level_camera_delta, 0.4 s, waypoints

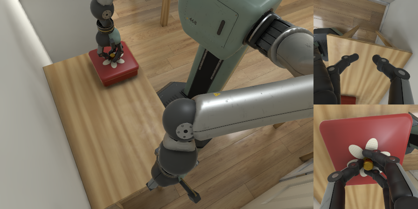R -141 703 614, 2 100 1, 88 -2 47, 11, tips 0 -11 144, 23 2 145, 0 17 147, -23 2 144. L 69 633 114, 0 100 0, -81 0 -59, 28, tips 0 23 145, 23 -99 133, 0 -23 147, -23 -99 133. Base. Camera 784, 6 87 48, 100 -7 0

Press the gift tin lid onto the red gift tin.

R501498500500500500490t500511495i500497499m500491498r500497499 L501499501499499499499t500500500i500496496m500500500r500496496 B500500500
